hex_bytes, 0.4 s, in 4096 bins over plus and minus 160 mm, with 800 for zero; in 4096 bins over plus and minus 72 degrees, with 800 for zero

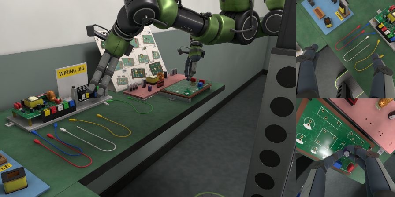R 209 340 1179, -14 98 13, -9 -14 99, 7, tips 0 -13 145, 12 11 147, -12 11 146. L -136 204 629, -48 87 -14, -18 6 98, 126, tips 0 75 145, 12 -74 147, -12 -74 147. Base. Camera 418, 1 37 93, 100 -1 0

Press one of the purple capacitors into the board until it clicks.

7B64E47CB7F5731C46FFF8008008008008008008008008007FE7FC7FE800800800000800800800800800800800800800800800800
